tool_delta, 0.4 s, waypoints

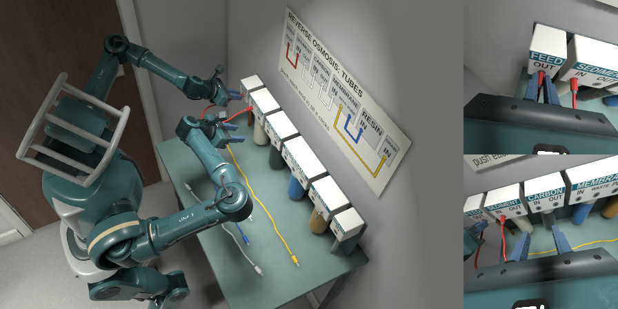R 24 1079 850, 73 58 36, 44 0 -90, 44. L 28 1130 1075, 74 56 36, 43 0 -90, 12. Base. Camera 1339, 0 82 58, 100 0 0

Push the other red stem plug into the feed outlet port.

R500500502500500500500 L509499512500501500488
